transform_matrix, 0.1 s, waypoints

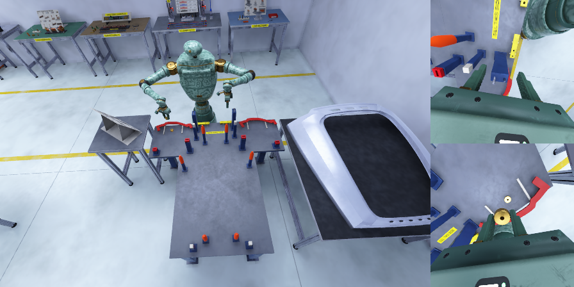R 447 -314 244, 1 -2 -100, -42 -91 1, 33. L 404 283 344, 0 1 -100, -100 7 0, 67. Base. Camera 1717 188 1481, -60 -2 -80, 2 100 -4
right matrix: 0.909 -0.418 0.010 0.447 -0.417 -0.909 -0.016 -0.314 0.015 0.010 -1.000 0.244; gripper: 0.033
left matrix: -0.066 -0.998 0.000 0.404 -0.998 0.066 0.006 0.283 -0.006 0.000 -1.000 0.344; gripper: 0.067
base: 0.000 0.000 0.000

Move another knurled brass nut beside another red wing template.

right matrix: 0.974 -0.228 0.005 0.424 -0.228 -0.974 -0.018 -0.299 0.009 0.017 -1.000 0.298; gripper: 0.023
left matrix: -0.080 -0.997 -0.004 0.404 -0.997 0.080 0.001 0.283 -0.001 0.004 -1.000 0.344
